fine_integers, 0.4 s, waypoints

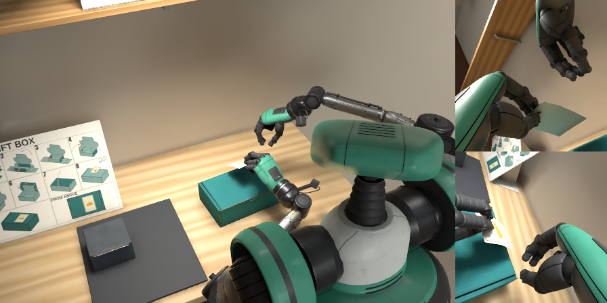R 595 -114 1049, 12 13 -98, 66 73 18, 11, tips 15 34 125, 23 59 125, 7 59 125, -10 41 66, -22 39 59. L 545 -26 1031, 88 30 -37, -37 -6 -93, 0, tips 15 -41 124, 23 -52 125, 7 -52 125, -10 -43 56, -22 -42 51. Base. Camera -410 470 1912, 72 -32 -61, -43 -90 -4
59512,-11425,104941,10966,28609,2555,1059,1485,3366,12469,2330,5939,12516,655,5910,12522,-988,4056,6564,-2165,3945,5911,54525,-2558,103073,-16107,12315,-7659,0,1501,-4089,12358,2340,-5186,12486,662,-5200,12470,-978,-4253,5602,-2185,-4162,5129,0,0,0

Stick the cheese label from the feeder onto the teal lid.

59512,-11397,104934,10967,28610,2551,1013,1479,3383,12466,2376,5941,12556,655,5967,12529,-995,4071,6612,-2118,3953,5823,53827,-2730,101571,-16117,12214,-7637,14,1633,-5054,12056,2240,-4786,12286,589,-4612,12183,-1064,-4237,5599,-2126,-4085,5167,0,-1,-1
